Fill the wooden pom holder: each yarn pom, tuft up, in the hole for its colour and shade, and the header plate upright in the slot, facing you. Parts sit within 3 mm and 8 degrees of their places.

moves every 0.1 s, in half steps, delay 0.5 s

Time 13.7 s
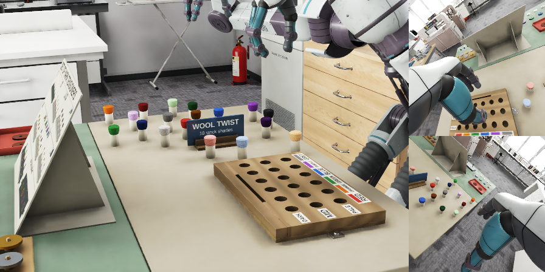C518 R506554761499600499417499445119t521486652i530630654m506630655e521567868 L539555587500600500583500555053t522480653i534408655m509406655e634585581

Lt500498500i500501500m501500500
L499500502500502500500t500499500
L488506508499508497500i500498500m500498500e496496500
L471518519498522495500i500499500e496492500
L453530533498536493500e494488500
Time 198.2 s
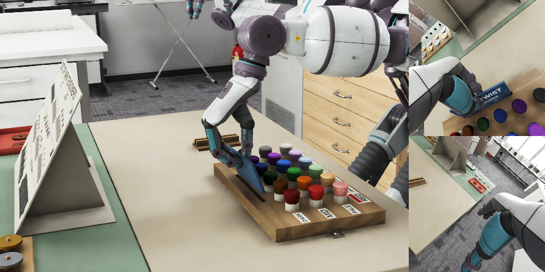C518 R506553763500600500417500445119t521486652i530630654m506630655e524565871 L516605546528596500592473530001t521455653i533434655m509433654e634559580

L500504500501500503500
L502504501500500504500
L506502502497500507500
L510498502495500513500
L514496503494500519500
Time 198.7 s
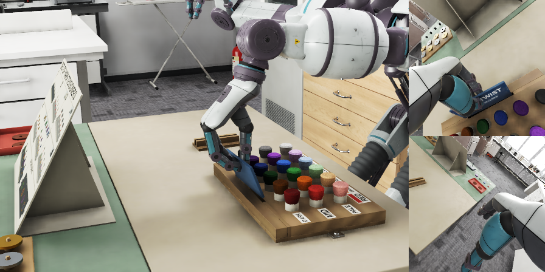C518 R507553763500600500417500445119t521486652i530630654m506630655e524565871 L515607546528596500591473530001t521455653i533434655m509433654e634559580

L517496505494500521500
L519498506493500523500
L519498506492500525500
L521498506493500527500
L521498506494500526500
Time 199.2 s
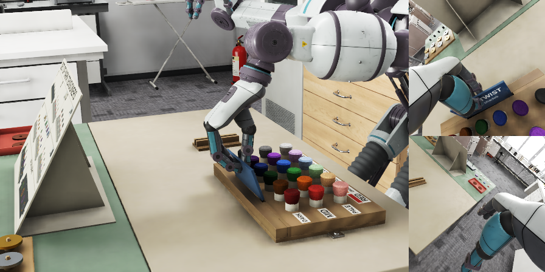C518 R506553763500600500417500445119t521486652i530630654m506630655e524565871 L516607546521598498593480530001t521455652i534434654m509433654e639560579

L514500503496502516500
hold
hold
L499502502
hold
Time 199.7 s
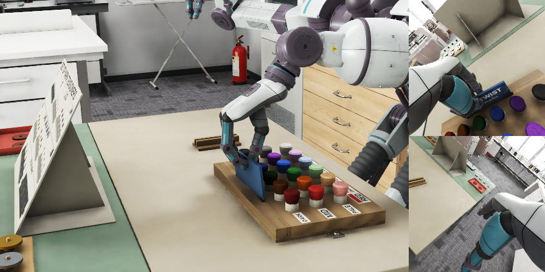C518 R507553763500600500417500445119t521486652i530630654m506630655e524565871 L520607547500600491595503531001t521455652i534434654m509433654e656564576

L500498504e500492500
L496498509
L497502507
L499508502502498501500
L501512496506498502500
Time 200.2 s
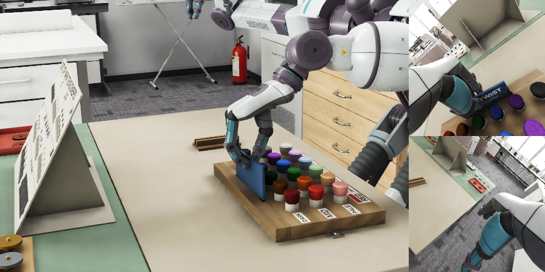C518 R506553763500600500417500445119t521486652i530630654m506630655e524565871 L521607548495599490595508530001t521455652i534434654m509433654e662566575

L502512494507500503500
L502514494507500503500
L502516494507500503500
L501516496
L501512498
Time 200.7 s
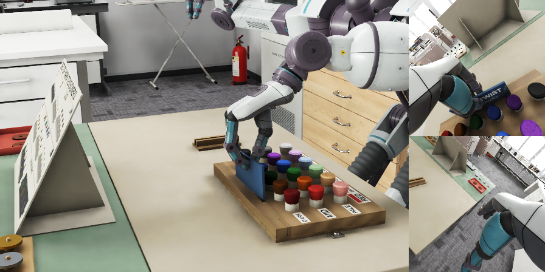C518 R507553763500600500417500445119t521486652i530630654m506630655e524565871 L521608549495599491595508531001t521455652i534434654m509433654e662565575

L500506500
hold
hold
Lt501489497i499505498m500506497
Lt500496499i500502499m500502499
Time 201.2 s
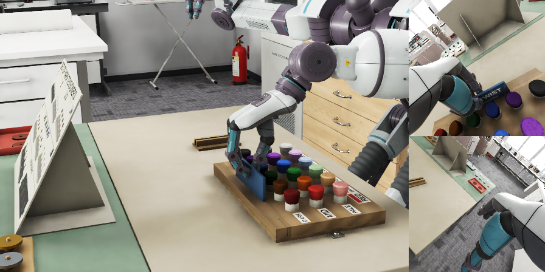C518 R507553763500600500417500445119t521486652i530630654m506630655e524565871 L521612548493600496595508531001t521455652i534434654m509433654e663568575

Lt500501500i500499500m500499500
hold
Lt500501500i500499500m500499500
Lt500501500i500499500m500499500
Lt500503500i500497500m500497500
Lt500508500i500491500m500491500
Lt500508500i500489500m500490500
Lt500505500
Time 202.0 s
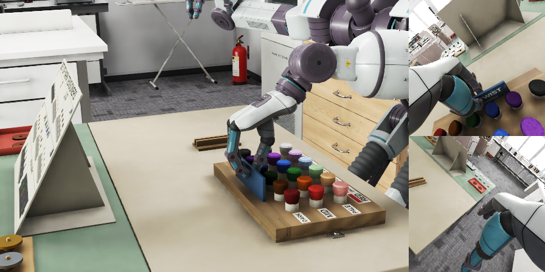C518 R507553763500600500417500445119t521486652i530630654m506630655e524565871 L521612548493600496595508531004t521457653i534433654m509432654e663568575

hold
Lt501499501
L500496500
L500482500
L500462500t500501500i500498500m500498500
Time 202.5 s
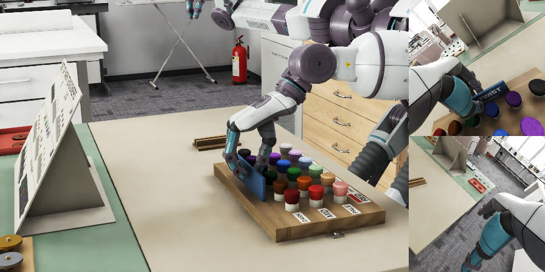C518 R507553763500600500417500445119t521486652i530630654m506630655e524565871 L521612548493600496595508531018t521463653i534425654m509424654e663568575

L500440500t500505500i500494500m500494500e496476500
L506424502t500508500i500491500m500491500e496470500
L519414506t500511500i500489500m500489500e513470501
Re499500497 L539412511t500511500i500489500m500489500e530472501
L556418516t500511500i500490500m500489500e542474502
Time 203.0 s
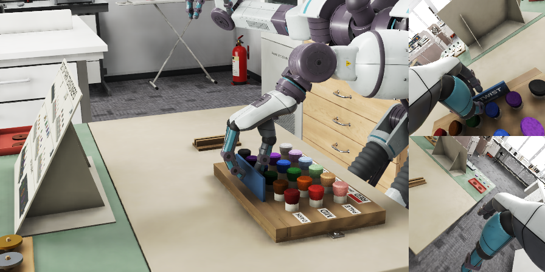C518 R507553763500600500417500445119t521486652i530630654m506630655e524565871 L521611548493600496595508531023t522464653i534421654m509421654e663568575

L567424520m500493500
L578438525
L581444524
L581450524
L577456524
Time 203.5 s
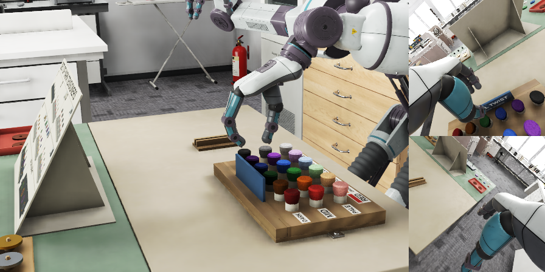C518 R506553763500600500417500445119t521486652i530630654m506630655e523566871 L525592549493600496595508531046t521475653i534409654m509409654e665561576

L563462521e554494511
L548472515e536492508
L527484508e517492505
L510496502
hold
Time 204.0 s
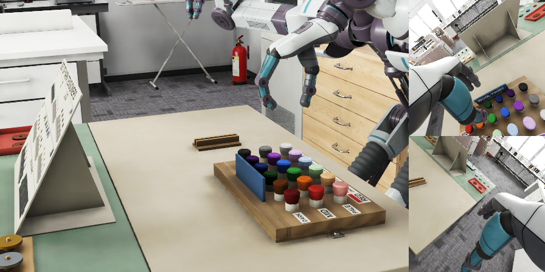C518 R507553763500600500417500445119t521486652i530630654m506630655e524565872 L544576554492600495595509532059t521482653i534402654m509402654e682558577

hold
hold
hold
hold
hold
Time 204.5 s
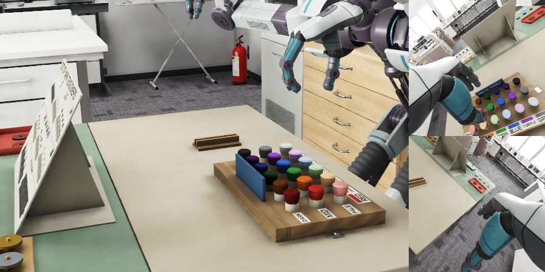C518 R507553763500600500417500445119t521486652i530630654m506630655e524565871 L555570558493600496595508531059t521482653i534402654m509402654e690557579

hold
hold
hold
hold
hold
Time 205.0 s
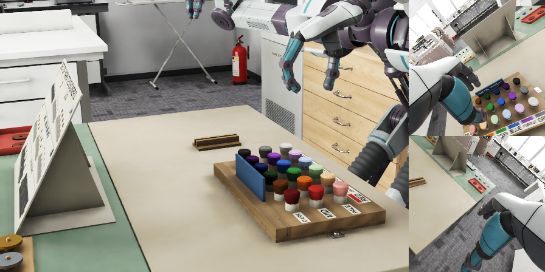C518 R507552763500600500417500445119t521486652i530630654m506630655e524565871 L555570558493600496595508531059t521482653i534402654m509402654e690557579

hold
hold
hold
hold
hold
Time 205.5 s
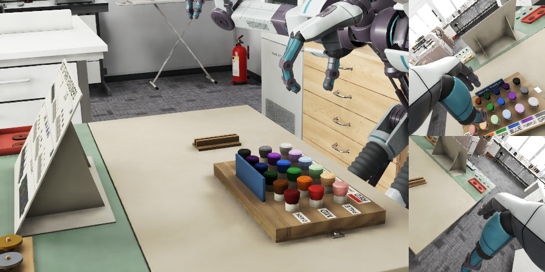C518 R507553763500600500417500445119t521486652i530630654m506630655e524565871 L555570558493600496595508531059t521482653i534402654m509402654e690557579

done
